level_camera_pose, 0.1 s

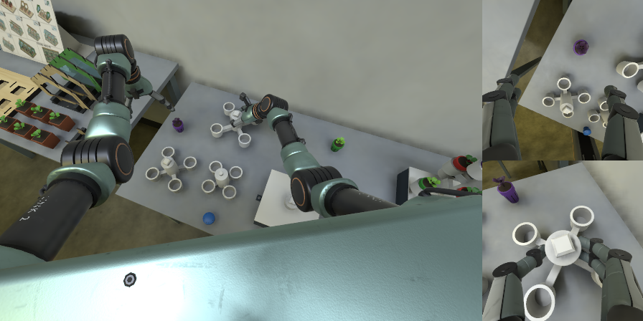R -16 705 558, -52 74 41, 63 1 78, 42, tips 0 -29 145, 12 29 147, -12 30 147. L -324 589 496, 0 100 0, 99 0 15, 126, tips 0 75 145, 12 -74 147, -12 -74 147. Base. Head -9 63. Camera 1500, 0 89 45, 100 0 0
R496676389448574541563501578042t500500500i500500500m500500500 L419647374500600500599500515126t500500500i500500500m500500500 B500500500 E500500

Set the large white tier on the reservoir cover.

R502668382445574537556501583027t500527490i500478493m500477493
